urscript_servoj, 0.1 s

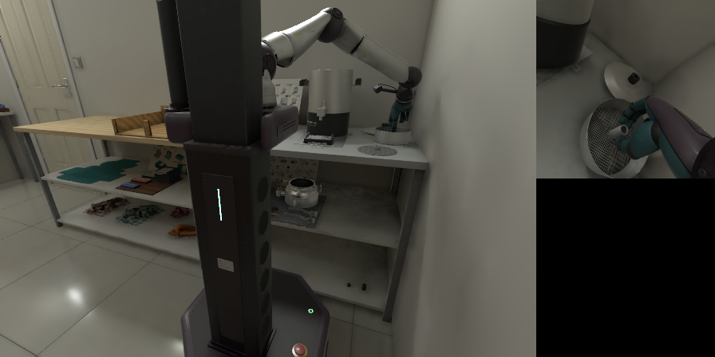R joints 25 69 -40 62 85 53 -89, 608 -399 835, 0 0 -100, 100 1 0, 23, tips 15 28 124, 24 66 125, 6 65 125, -10 40 66, -21 39 60. Torso joints 664. Base. Camera -594 -298 1044, 86 35 -37, 37 -93 -2
servoj([0.4299, 1.2009, -0.6918, 1.0817, 1.4871, 0.9303, -1.5457])
rq_move(194)
set_thumb([0.015, 0.028, 0.124])
set_index([0.024, 0.066, 0.125])
set_middle([0.006, 0.065, 0.125])
set_ring([-0.010, 0.040, 0.066])
set_little([-0.021, 0.039, 0.060])
set_torso([0.664])
set_base([0.000, 0.000, 0.0000])

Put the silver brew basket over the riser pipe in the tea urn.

servoj([0.4320, 1.2060, -0.6882, 1.0798, 1.4899, 0.9261, -1.5494])
rq_move(213)
set_thumb([0.015, 0.032, 0.124])
set_index([0.024, 0.063, 0.125])
set_middle([0.006, 0.060, 0.125])
